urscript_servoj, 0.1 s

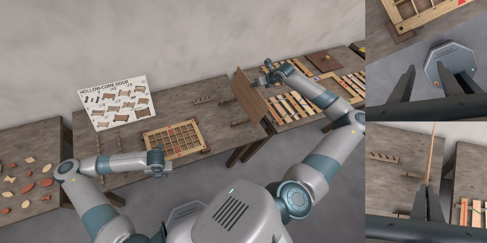R joints 99 75 -96 96 80 -64 22, 673 -558 1108, 51 -1 -86, 3 -100 3, 4. L joints 71 34 -89 140 73 -96 89, 373 121 949, 0 0 -100, -26 -97 0, 49. Torso joints 786. Base. Camera 110 108 1904, 49 -19 -85, -33 -94 2
servoj([1.7252, 1.3073, -1.6800, 1.6806, 1.3917, -1.1137, 0.3858]) # right
rq_move(247) # right
servoj([1.2461, 0.6012, -1.5453, 2.4463, 1.2713, -1.6754, 1.5619]) # left
rq_move(157) # left
set_torso([0.786])
set_base([0.000, 0.000, 0.0000])

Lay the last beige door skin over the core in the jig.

servoj([1.7315, 1.3292, -1.6866, 1.9530, 1.1231, -1.1276, 0.4773]) # right
rq_move(255) # right
set_base([0.000, 0.000, -0.0001])
